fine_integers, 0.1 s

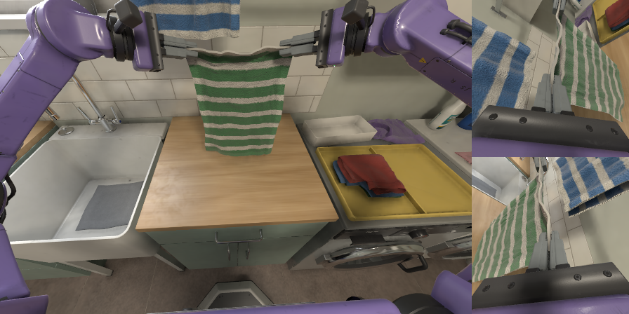R 581 -148 445, 51 82 -27, 48 0 88, 7. L 581 77 444, 50 -82 -27, -47 0 -88, 6. Base. Head -3 48. Camera 128 -4 570, 67 -4 -74, -5 -100 0
58110,-14788,44479,11403,21600,18437,718,58090,7743,44376,-11303,21665,-18439,606,0,0,0,-532,8376

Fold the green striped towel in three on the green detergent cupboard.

58867,-14822,42352,11867,21793,18393,772,58808,7753,42264,-11768,21888,-18345,10,6,1,2,-533,8374
